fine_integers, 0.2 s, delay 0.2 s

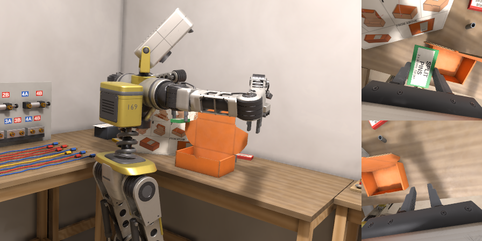R 389 -329 240, 17 13 -98, 26 -96 -8, 30. L 330 80 219, 12 -2 -99, 33 -94 5, 56. Base. Camera -927 -1347 538, 65 74 -17, 75 -65 7
38872,-32893,23963,-29940,-3877,-2905,2972,33028,7968,21869,30553,5303,1772,5550,0,0,0

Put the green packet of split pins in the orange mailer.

38852,-32899,23984,-29927,-3878,-2912,2972,35604,-3088,17183,30923,4598,2138,5197,-10,-2,0
